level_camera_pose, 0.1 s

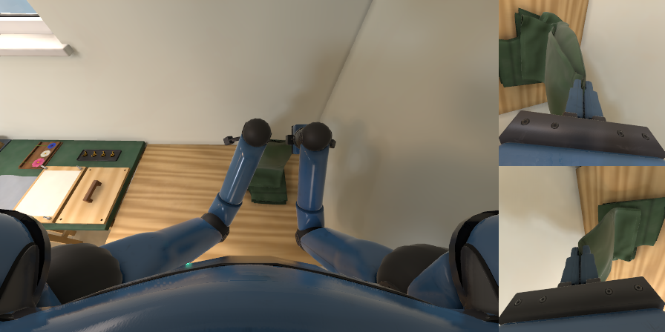R 168 518 446, -1 79 61, 2 61 -79, 6. L 18 518 460, -1 79 61, 0 -61 79, 6. Base. Head 0 57. Camera 1755, 0 84 54, 100 0 0
R542630361499579561502561421006 L505629365499579561500439579006 B500500500 E500500

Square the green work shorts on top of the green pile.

R542629361499579562502562421003 L504629365499579562500438579004
